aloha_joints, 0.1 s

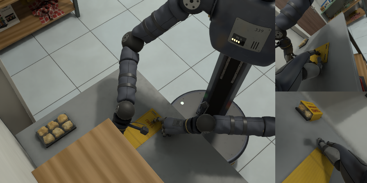R joints 22 38 -33 87 21 -57 39, 579 -312 -1, 1 0 -100, 99 -15 1, 0, tips 64 96 80, 23 81 105, 4 84 111, -14 78 106, -32 68 91. L joints 33 10 -72 88 46 -43 -24, 395 -153 -6, 12 -17 -98, -8 98 -18, 0, tips 32 -78 94, 30 -119 116, 5 -40 64, -10 -38 59, -22 -38 55. Torso joints 780. Base. Camera 988 -31 1309, -47 -21 -86, -43 90 1
[0.575, 0.182, -1.261, 1.528, 0.802, -0.747, -0.414, 0.00, 0.032, -0.078, 0.094, 0.030, -0.119, 0.116, 0.005, -0.040, 0.064, -0.010, -0.038, 0.059, -0.022, -0.038, 0.055, 0.376, 0.668, -0.572, 1.522, 0.360, -0.997, 0.684, 0.00, 0.064, 0.096, 0.080, 0.023, 0.081, 0.105, 0.004, 0.084, 0.111, -0.014, 0.078, 0.106, -0.032, 0.068, 0.091, 0.780, 0.000, 0.000, 0.000]

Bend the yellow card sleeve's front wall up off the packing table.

[0.578, 0.173, -1.268, 1.512, 0.783, -0.771, -0.403, 0.00, 0.033, -0.078, 0.095, 0.029, -0.104, 0.122, 0.005, -0.040, 0.063, -0.010, -0.037, 0.059, -0.022, -0.037, 0.055, 0.363, 0.673, -0.569, 1.541, 0.354, -1.004, 0.693, 0.00, 0.064, 0.096, 0.080, 0.023, 0.081, 0.105, 0.004, 0.084, 0.111, -0.014, 0.078, 0.106, -0.032, 0.068, 0.091, 0.779, 0.000, 0.000, 0.001]
